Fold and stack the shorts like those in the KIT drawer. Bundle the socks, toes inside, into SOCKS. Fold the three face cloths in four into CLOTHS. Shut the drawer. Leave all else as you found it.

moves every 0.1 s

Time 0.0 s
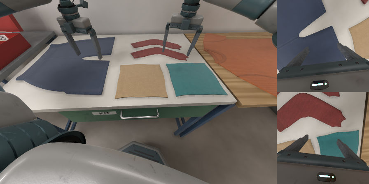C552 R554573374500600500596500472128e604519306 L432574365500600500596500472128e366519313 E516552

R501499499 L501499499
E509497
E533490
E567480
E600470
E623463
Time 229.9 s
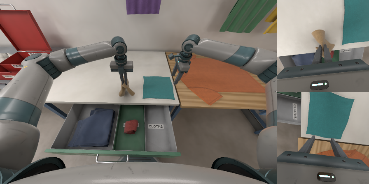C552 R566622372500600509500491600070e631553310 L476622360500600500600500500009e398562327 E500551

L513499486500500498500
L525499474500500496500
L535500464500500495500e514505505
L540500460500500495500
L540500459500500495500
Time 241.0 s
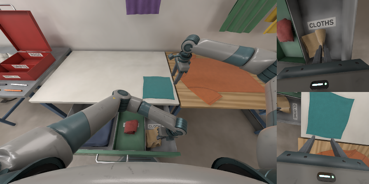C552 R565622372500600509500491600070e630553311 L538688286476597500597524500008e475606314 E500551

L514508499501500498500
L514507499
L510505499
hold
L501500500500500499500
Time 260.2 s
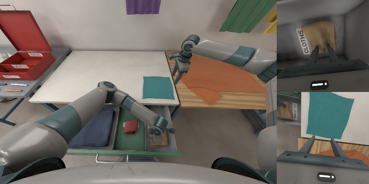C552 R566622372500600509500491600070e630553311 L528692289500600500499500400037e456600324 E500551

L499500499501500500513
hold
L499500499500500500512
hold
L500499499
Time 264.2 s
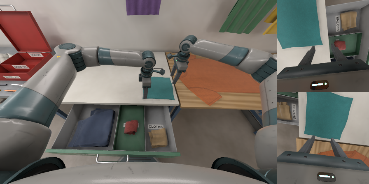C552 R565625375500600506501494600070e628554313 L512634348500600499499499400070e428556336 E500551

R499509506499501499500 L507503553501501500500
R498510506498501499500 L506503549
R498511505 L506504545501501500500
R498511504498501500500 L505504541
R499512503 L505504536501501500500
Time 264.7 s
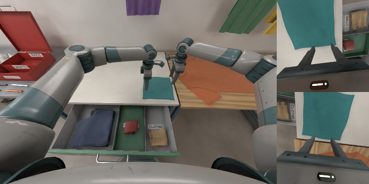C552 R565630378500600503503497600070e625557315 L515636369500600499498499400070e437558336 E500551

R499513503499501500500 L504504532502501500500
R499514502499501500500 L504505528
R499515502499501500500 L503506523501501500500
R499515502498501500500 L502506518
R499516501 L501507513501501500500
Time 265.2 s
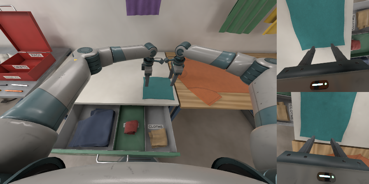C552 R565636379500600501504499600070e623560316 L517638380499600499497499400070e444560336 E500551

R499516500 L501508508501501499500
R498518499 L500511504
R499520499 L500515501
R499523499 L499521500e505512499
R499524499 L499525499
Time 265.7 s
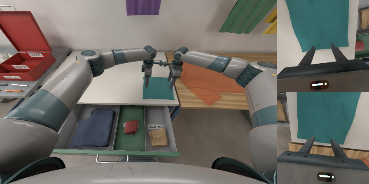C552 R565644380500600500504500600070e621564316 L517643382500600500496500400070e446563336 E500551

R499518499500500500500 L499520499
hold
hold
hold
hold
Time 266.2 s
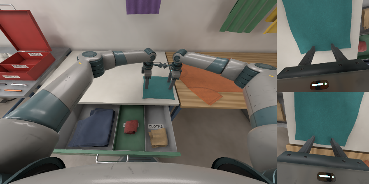C552 R565647380500600500504500600070e621566316 L517647382500600500496500400070e447564336 E500551

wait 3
R498499499
hold
hold
R498502499 L499502499
R499504499 L499504499
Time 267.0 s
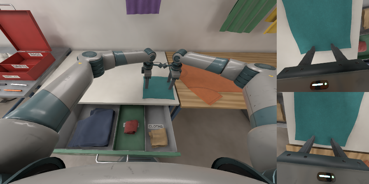C552 R565647380500600500504500600070e621566316 L517647382500600500496500400070e447564336 E500551

R499507499 L499507499
R499508499 L499508499
R499508499e495503503 L499508499
R499507499 L499507499
R499504499 L499505499
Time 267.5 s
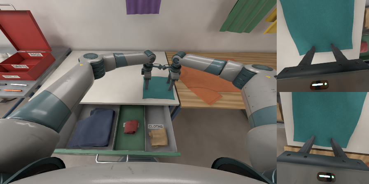C552 R564651379500600500504500600070e620567317 L517650382500600500496500400070e447566335 E500551

R499502499
hold
hold
R499502499500500500490 L499501499500500500490
R499502499500500500490 L499501499500500500490
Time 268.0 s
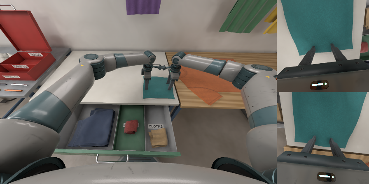C552 R564651380500600500504500600060e620568317 L517651382500600500496500400060e447567336 E500551

hold
hold
R500501499500500500493 L499501498500500500493
hold
hold
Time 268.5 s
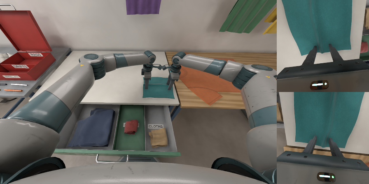C552 R564651380500600500504500600053e620568317 L517651382500600500496500400053e447567335 E500551

hold
R500502499500500499491 L499501499500500500491
hold
hold
hold
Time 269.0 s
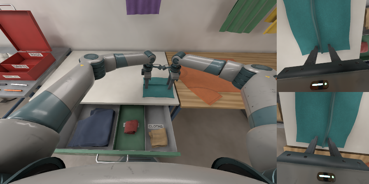C552 R565651380500600500504500600044e620568317 L517651382500600500496500400044e447567336 E500551

R499501499500500500492 L499502499500500500492
hold
hold
hold
R499502498500500500492 L499501499500501500492
hold
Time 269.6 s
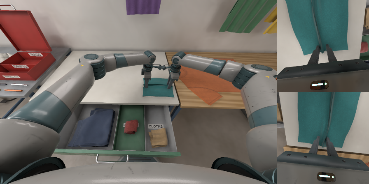C552 R564651380500600501504499600029e620568317 L517651382500600500496500400029e447567336 E500551

hold
hold
R500502498499500500491 L499501499500500500492
hold
R500502499500500500492 L499502499500500500490
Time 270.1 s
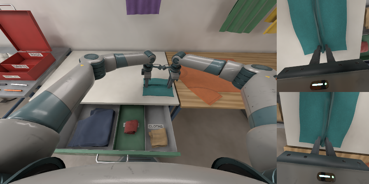C552 R564651380500600500504500600013e620568317 L517651382500600500495500400012e448567335 E500551

L499502499500500500490
R500502499500500499493 L499501498500500500495
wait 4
L499502499
hold
hold
hold
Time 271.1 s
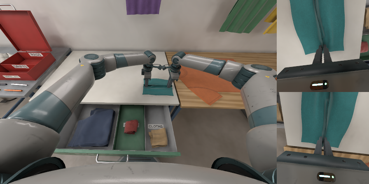C552 R564651380500600500504500600008e620568317 L517651382500600500495500400007e448567336 E500551

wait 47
R500496499 L499495499
R500490500 L499489500
R500484501 L499484501
R500479501 L498480501
R499477502 L498479501
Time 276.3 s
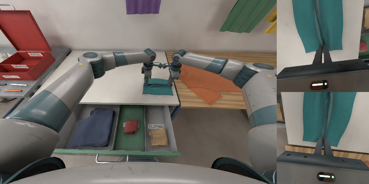C552 R564647380500600500504500600007e620566317 L517647382500600500495500400007e447565335 E500551

R499478502 L498478502
R498479505501500500500 L497479504502499500500
R496479506503500500500 L495479506503499500500e498486502
R492479508504499500500 L491479508505499500500
R488478510505499500500 L488478510505499500500
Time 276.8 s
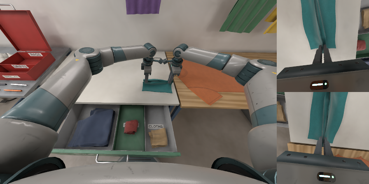C552 R563639382500600502504498600007e620562317 L516639385500600503496503400007e445559336 E500551

R484478512505499499500e488489509 L484478511505499500500
R481478514505499499500e485488511 L480478513505499500500
R477478516505499499500 L476478514505499500500
R475478518505499500500 L474479515505499500500
R472477519506499500500 L472478517505499500500
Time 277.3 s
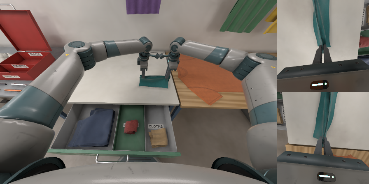C552 R557631388500600508503492600007e615557321 L510632389500600509497509400007e437553337 E500551

R472479519506499500500 L471479516505499500500
R478484514 L478484512
hold
hold
hold
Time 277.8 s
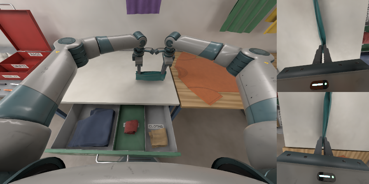C552 R549625394500599514502486599007e610555325 L501625395500599514498514401007e432550336 E500551

hold
hold
hold
hold
R499502495504500500500 L499503494504500500500
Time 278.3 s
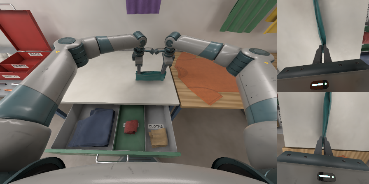C552 R549625394500599514502486599007e609555325 L501625395500599514498514401007e432550336 E500551

R500505491507499500500 L499506489507500500500
R500508487510499499500 L499509485510500500500
R499509485511499500500 L499509484511499500500e484500498
R499510485511499500500 L499510484511499499500
R499510485511499500500 L499510484511499500500
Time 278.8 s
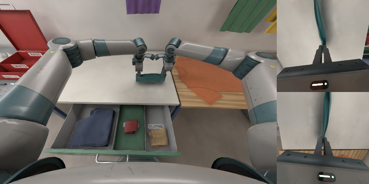C552 R549628390500597525501475597007e616557321 L501628390500597526499526403007e426550336 E500551

R500510485511499500500e514507490 L499511484510499500500
R499511485511499500500 L499511483510499500500
R499511484510500500500 L499511483510500500500
R499511484510500500500 L499512482510500500500
R500512483510500500500 L499512483510500500500
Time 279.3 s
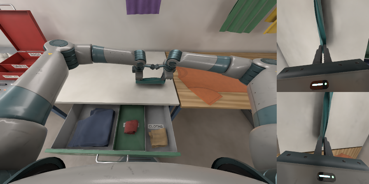C552 R549633384500592539500461592007e622561316 L501634384500592540500540408007e421552335 E500551

R499512483510500500500 L499512483509500500500
R499512483510500500500 L499513483509500500500
R499513482509500500500 L499513482509500500500
R499513482509500500500 L499513482509500500500
R500513482509500500500 L499512482509500500500
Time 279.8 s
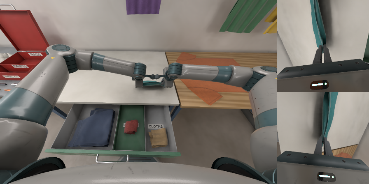C552 R549638378500587550500450587007e626567312 L501639378500587550500550413007e420557335 E500551

R500512483510500500500 L499512483510500500500
R499511483510500500500 L499512482510500500500
R499510483510500499500 L499510483510500500500
R500509483509500499500 L499509483509500500500
R500507483508500499500 L499508483508500500500
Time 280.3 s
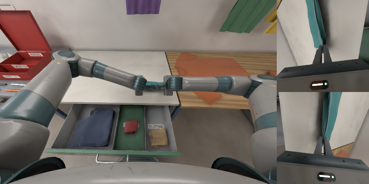C552 R549644371500579562500438579007e629575308 L501644371500579562500562421007e421563334 E500551

R500506483507500500500 L499507484507500500500
R500506483506500500500 L499506483506500501500
R499505484506500500500 L499505483505500500500
R499505484506500500500 L499504484505500500500
R499503485505500500500e501510495 L499504485505500500500
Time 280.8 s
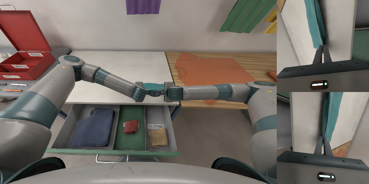C552 R549646365500573568500432573007e630580305 L501647365500573568500568427007e423569334 E500551

R499502488504500500500e501506497 L499503489
L499501493
hold
hold
hold
hold
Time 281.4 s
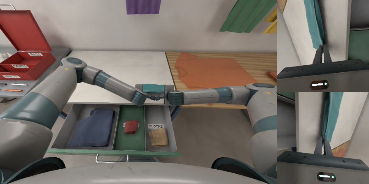C552 R549647362500571571500429571007e631582304 L501647362500571570500570429007e424571334 E500551

R500497502500500500507 L499497502501500500507
R500496504500500500522 L499496504501500500522
R500495505 L499495505e500494501
R499495503 L499495503500500500500
R499495498498500499500 L499495498498500500500
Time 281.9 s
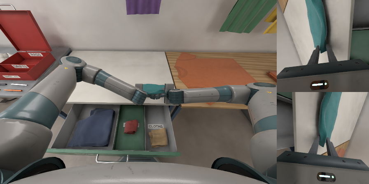C552 R549646364500571570500430571029e631581304 L501646364500571571500571429029e424569334 E500551

R499495493496500499505 L499495493495500500505
R499495487494500500500 L500495487493500500500
R499496482492500500503 L499496482492500500503
R499495479492500500500 L500496479492500500500
R499495478492500500500 L499495478492500500500
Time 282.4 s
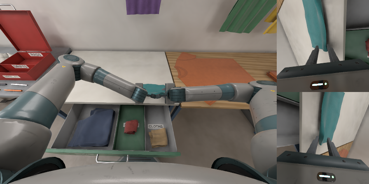C552 R549645358500577564500436577037e631578305 L501645358500577564499564423037e423567334 E500551

R499494480492500500500 L499494480493500500500
R500493483491500500509 L499492483492500500509
R501489487487500499500 L497490488487499500500
R503485490482500500507 L495485490482499500507e486477501
R506477492479500500500 L491477492478499500500
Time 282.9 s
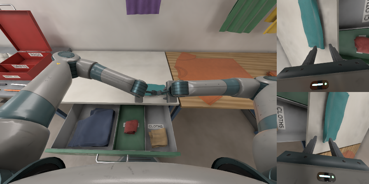C552 R550641353500587550500450587053e632573306 L500641353499587550500550413053e421563334 E500551

R509469492477500500507e503461506 L488470492477500500507
R513462492476500500500e504458504 L486462492476500500500
R514459492477500500500 L485459491477500499500
R510468493483500500500 L489468493483500499500
R505481495490500500500
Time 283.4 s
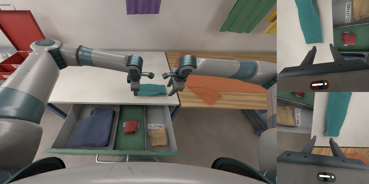C552 R555628350500597523500477597060e634558307 L496628350500597523500523403060e412551333 E500551

hold
hold
hold
hold
R508494505501504501500 L503500502499493499503
R517489511502508502503 L507501506498486498505
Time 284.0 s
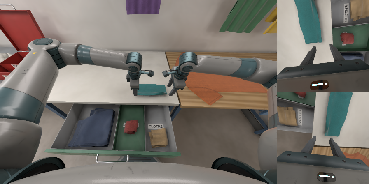C552 R555627350500598521500479598060e635557307 L496627350500598521501521402063e412550333 E500551

R525485517503512503500 L511501509498481497500
R527484518504513504503 L512501510498479497503
R528483519504513504500 L512501510498478497500
R528483519504513504500 L512501510497478496503
R528483519504513503500 L512501510497478496500
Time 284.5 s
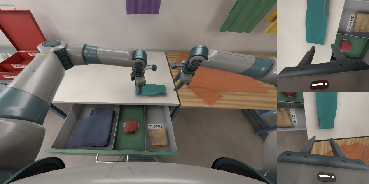C552 R566621357499597525518475595064e641555300 L500628354498599517530516406071e417553334 E500551

R528483519504513503503 L512502510497478496503
R527483519504512503500 L513502510498478497500
R528483519504513503500 L513501510498478497503
R528483519504513504500 L513501510498478497500
R528483519504513504500e509492489 L512501510497478496503
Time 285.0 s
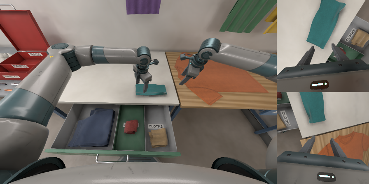C552 R577615366499595530536472589067e646553294 L506629358498599512558511419077e423556335 E500551

R528483519504513503500e508493490 L512501510497478496500e515504502
R527484518504512503503 L512501509498479496500
R519487513503509502500 L509500507499485498500
R511493506
hold
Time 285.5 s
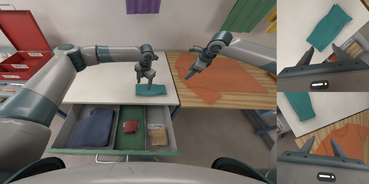C552 R587609372500594534550470582070e648551291 L510629362499600509576506436080e427556336 E500551

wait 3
R499499499
hold
hold
L505500502499494499500
L511500506498487499500
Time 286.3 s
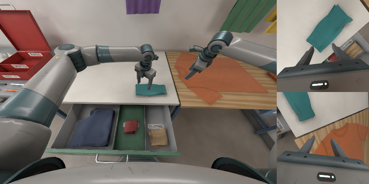C552 R587609372500594534550470581070e648551290 L510629362500600509577506437080e428557336 E500551

L516502508498482499500
L518503509498480499500
L517505508498479499500
L515506508498479499500
L513507507498479499500
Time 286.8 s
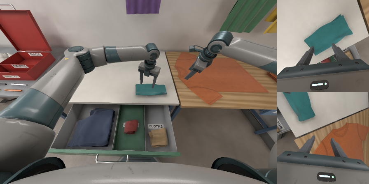C552 R587609372500594534550470581070e648551290 L517631366499600505592503460080e437559336 E500551

L511508506498479499500
L510510504498480499500
L508511503498480499500
L506511502498480499500
L503512501498480499500
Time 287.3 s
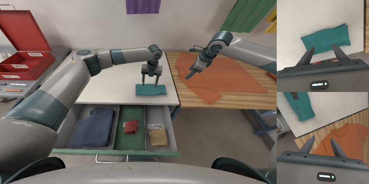C552 R587609372500594534550470581070e648551290 L521635368499600501599501487080e443563336 E500551

L501515500499485499500e504509498
L500518499
L499523499
L499525499
L499519499
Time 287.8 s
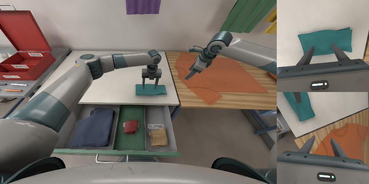C552 R587609372500594534550470581070e648551290 L522644369500600500600500500080e444568335 E500551

hold
hold
hold
hold
L499502499
L499505499
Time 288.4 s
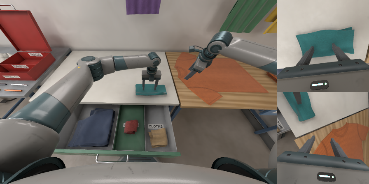C552 R587609372500594534550470581070e648551290 L522647369500600500600500500080e444570335 E500551

L499508499
L500508499
L500508499
L500508499
hold
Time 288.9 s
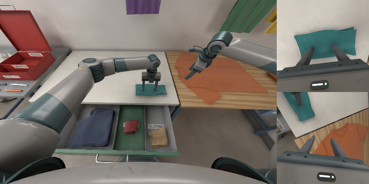C552 R587609372500594534550470581070e648551290 L522650369500600500600500500080e444572335 E500551

hold
hold
hold
L499502499500500500490
L499502499500500500490
